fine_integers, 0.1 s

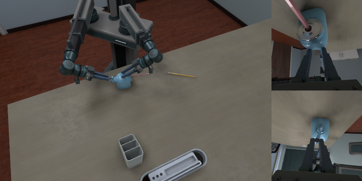R 504 243 114, -51 64 -57, -78 -62 -1, 12. L 431 319 106, 38 -70 -61, 88 47 0, 27. Camera 1070 695 958, -53 -24 -81, -42 91 0
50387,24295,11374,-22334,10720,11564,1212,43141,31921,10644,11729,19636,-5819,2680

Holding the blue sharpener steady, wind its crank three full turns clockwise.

52090,25786,9960,-22916,10991,10920,0,43028,31819,10217,11837,19800,-5825,2550
